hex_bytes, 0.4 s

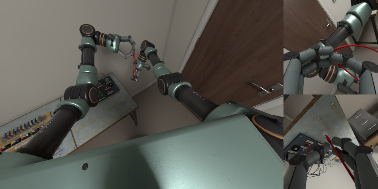R -64 558 471, -44 80 -42, 9 -42 -90, 2, tips 0 -9 146, 12 9 147, -12 10 147. L -37 322 472, 96 27 -10, -25 62 -75, 0, tips 0 6 130, 12 -3 131, -12 -3 131. Base. Camera 812, 0 86 51, 100 0 0

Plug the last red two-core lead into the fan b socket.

800800800800800800FFF8008538038007B38048007B0803800800800800800800FEE800800800800800800800800800800800800
